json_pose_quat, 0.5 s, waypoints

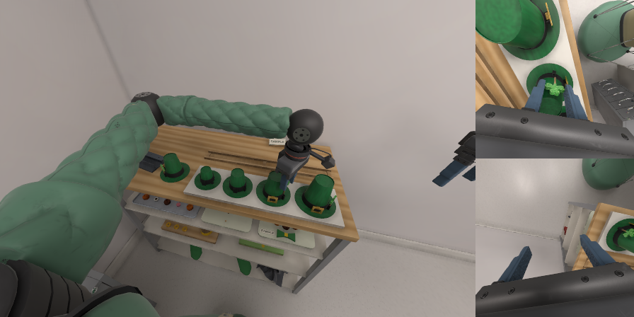R 551 -455 216, 0 0 -100, -42 91 0, 89. L 527 -54 114, 0 1 -100, -85 53 0, 35. Base. Head 14 39. Camera 143 17 516, 74 19 -64, 25 -97 -1
{"right": {"position": [0.551, -0.455, 0.216], "rotation": [0.001, 0.216, -0.976, 0.000], "gripper": 0.089}, "left": {"position": [0.527, -0.054, 0.114], "rotation": [0.002, -0.485, 0.874, 0.002], "gripper": 0.035}, "base": [0.000, 0.000, 0.000], "head": [0.249, 0.687]}

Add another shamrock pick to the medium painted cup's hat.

{"right": {"position": [0.551, -0.455, 0.215], "rotation": [0.003, 0.208, -0.978, 0.000]}, "left": {"position": [0.527, -0.054, 0.088], "rotation": [0.007, -0.482, 0.876, -0.011], "gripper": 0.032}, "base": [0.000, 0.000, -0.001], "head": [0.251, 0.688]}
